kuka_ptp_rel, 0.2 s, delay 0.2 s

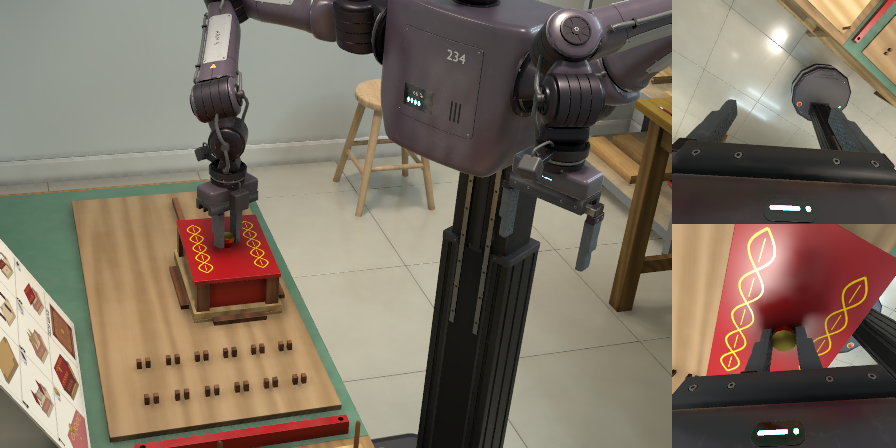R joints 77 82 -105 126 -68 -17 45, 309 -321 118, 0 0 -100, -100 7 0, 27. L joints 6 135 5 122 -72 44 129, 361 363 425, 0 0 -100, 0 -100 0, 110. Torso joints 844. Base. Camera 1466 938 1103, -67 -57 -48, -67 74 6

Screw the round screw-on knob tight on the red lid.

R: GRIP(39.7)
